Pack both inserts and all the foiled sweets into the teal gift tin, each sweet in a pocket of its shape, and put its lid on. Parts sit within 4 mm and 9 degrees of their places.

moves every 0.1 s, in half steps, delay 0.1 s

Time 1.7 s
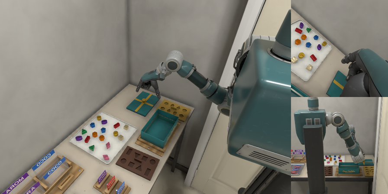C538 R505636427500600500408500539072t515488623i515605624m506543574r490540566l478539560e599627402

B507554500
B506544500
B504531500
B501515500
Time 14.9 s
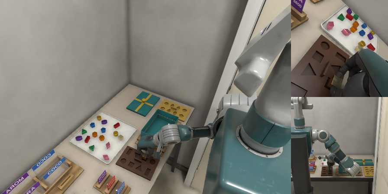C538 R505694380500600500410500543009t515529624i515563626m506545565r490541558l479541553e610646384

hold
R499504498
R500512500
R500518500
R499520498
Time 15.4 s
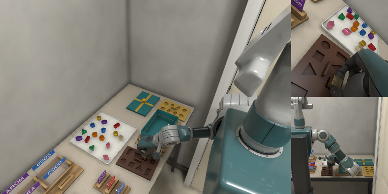C538 R505696380499600500410500543009t515529624i515563626m506545565r490541558l479541553e610647384

R499514498
R499504498500498500500
R499500498
hold
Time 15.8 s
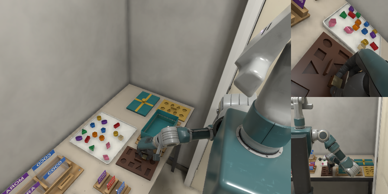C538 R505698380500600500409500542009t515529624i515563626m506545565r490541558l479541553e610647383

Rt500505499i501495499
R501502497t500502500i500498500
Rt500499500i500501500
R499502498t500499500i500501500
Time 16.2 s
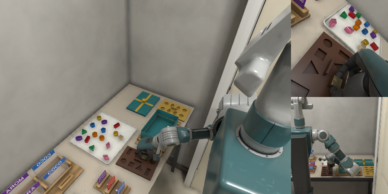C538 R505699380500600499409500542010t515529625i515563626m506545565r490541558l479541553e610647383

Rt500498500i500502500
R499500498t500498500i499502500
R500496500500502500500t500494500i499507500m500500501r500500501l500500501
R492480507500506500500t500490500i499514499m500500502r500500503l500499504
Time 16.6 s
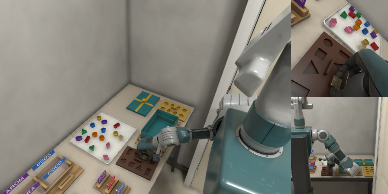C538 R505699380500600499409500542013t515527625i515565626m506545565r490541558l479541553e609647383

R478462517500514500500t500492500i500511499m500497505r500500504
R452460540500530500500i500505500m500498505r500500504l500500503
R428472563500544500500m500500506r499500503l500500502
R414484573502550499500i500499500m500501504l500500502
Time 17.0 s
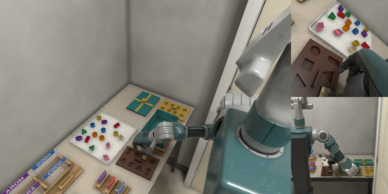C538 R499692386499600499416500555026t515518625i515577626m506542570r490541563l478540557e604650383

R411492576502550499500r500500502
R413496576502550499500e377532491
R415498575500552500500m500500501l501499501e376520493
R420498572502552499500r500499501
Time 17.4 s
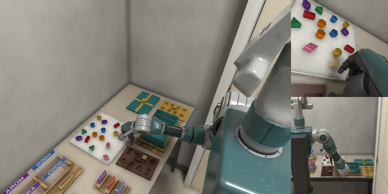C538 R479691405500600499445500583027t515518625i515576625m506543574r490541565l478540559e574661379

R428502565503552501500
R442504554503552501500r500499501
R454508542503548501500
R472512524502536499500
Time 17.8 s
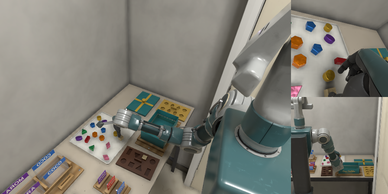C538 R467692416500600500474500597027t515518625i515576625m506543574r490540566l479539559e557661377

R488516510502522499500
hold
R502502499
hold
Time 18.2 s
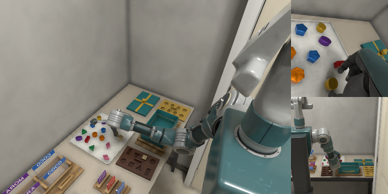C538 R464694418500600500487500599027t515518625i515576625m506543574r490540566l479539559e548660375

hold
R501512497t500506500i500495500
R501522497
R501522497498500501500i500495500
